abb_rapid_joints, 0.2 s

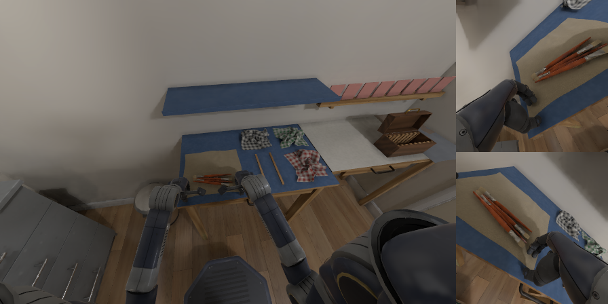R joints -14 -1 -4 111 -11 -75 18, 428 -114 815, -1 0 -100, 100 0 -1, 29, tips 15 25 124, 24 69 125, 7 68 125, -10 40 66, -22 39 59. L joints -23 -1 7 111 -10 -74 16, 433 126 815, -1 0 -100, -100 0 1, 29, tips 15 -25 125, 24 -69 125, 6 -69 125, -10 -40 66, -21 -39 60. Torso joints 584. Base. Head -9 49. Camera 108 -12 1443, 65 -10 -75, -15 -99 0
T_ROB_R: MoveAbsJ [-14.5,-1.3,-4.2,110.7,-11.3,-74.6,18.1], vmax, fine, tool0;
T_ROB_R: g_MoveTo 28.9;
T_ROB_R: Set_thumb [15.2,24.7,124.1];
T_ROB_R: Set_index [23.6,68.8,125.3];
T_ROB_R: Set_middle [6.8,68.4,125.2];
T_ROB_R: Set_ring [-9.7,40.1,66.0];
T_ROB_R: Set_little [-21.5,39.3,59.5];
T_ROB_L: MoveAbsJ [-23.1,-1.1,7.1,110.5,-9.6,-74.4,15.6], vmax, fine, tool0;
T_ROB_L: g_MoveTo 29.4;
T_ROB_L: Set_thumb [15.2,-24.6,124.8];
T_ROB_L: Set_index [23.7,-69.1,125.0];
T_ROB_L: Set_middle [6.2,-68.8,124.9];
T_ROB_L: Set_ring [-10.2,-40.4,66.1];
T_ROB_L: Set_little [-20.9,-38.9,59.6];
Set_torso [583.8];
Set_base [0.0,0.0,0.0];
Set_head [-8.5,48.7];

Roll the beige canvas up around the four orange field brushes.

T_ROB_R: MoveAbsJ [-14.4,-1.1,-4.1,110.1,-11.1,-74.5,18.0], vmax, fine, tool0;
T_ROB_R: g_MoveTo 20.1;
T_ROB_R: Set_thumb [15.2,28.2,124.1];
T_ROB_R: Set_index [23.6,64.4,125.3];
T_ROB_R: Set_middle [6.3,63.1,125.2];
T_ROB_R: Set_ring [-9.7,40.1,66.2];
T_ROB_R: Set_little [-20.5,39.2,59.6];
T_ROB_L: MoveAbsJ [-23.1,-0.9,7.2,110.1,-9.6,-74.5,15.6], vmax, fine, tool0;
T_ROB_L: g_MoveTo 18.7;
T_ROB_L: Set_thumb [15.2,-31.0,123.9];
T_ROB_L: Set_index [23.8,-65.4,125.1];
T_ROB_L: Set_middle [6.2,-65.3,124.9];
T_ROB_L: Set_ring [-10.3,-40.3,65.6];
T_ROB_L: Set_little [-20.5,-38.9,59.5];
Set_base [0.1,0.1,0.0];
Set_head [-8.6,48.7];
